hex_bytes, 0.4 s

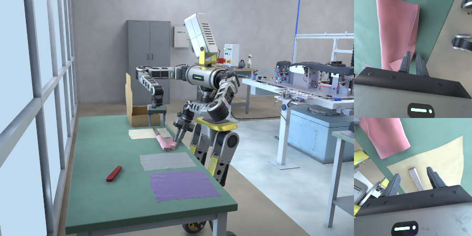R -113 503 1819, 0 100 0, -100 0 -10, 70. L 13 559 1692, -36 93 -10, 90 37 24, 16. Base. Camera 580, 0 25 97, 100 -2 0

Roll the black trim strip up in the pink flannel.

8008008008008008005DE8138737617407FD801DB1800800800
